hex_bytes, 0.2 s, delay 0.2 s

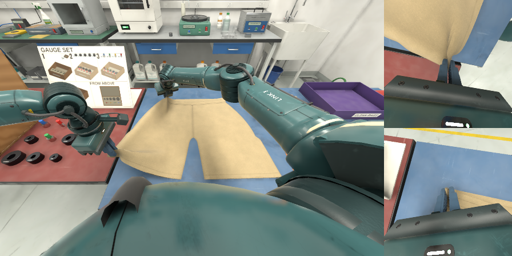R -147 425 623, -23 82 52, 90 -1 43, 8. L -265 374 223, 0 100 1, 1 1 -100, 5. Base. Head -22 49. Camera 471, 0 75 66, 100 0 0

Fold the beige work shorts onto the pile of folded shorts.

8218197B0800800800F308BE8056DE800800800FFF800800800800800
